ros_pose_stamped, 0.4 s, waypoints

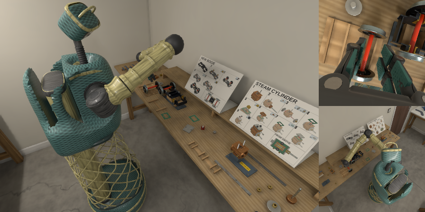R 579 289 148, 35 0 -94, 3 -100 1, 34. Base. Camera 15 -1011 883, 35 72 -60, 89 -46 -4
pose: {position: {x: 0.5787, y: 0.2887, z: 0.1478}, orientation: {x: 0.984, y: 0.016, z: 0.179, w: 0.001}}
gripper: {position: 0.0345}
base: {forward: 0.0000, left: 0.0000, turn_left: 0.000}

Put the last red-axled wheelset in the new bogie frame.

pose: {position: {x: 0.5721, y: 0.2977, z: 0.1128}, orientation: {x: 0.982, y: 0.014, z: 0.188, w: 0.005}}
base: {forward: -0.0001, left: 0.0000, turn_left: 0.001}
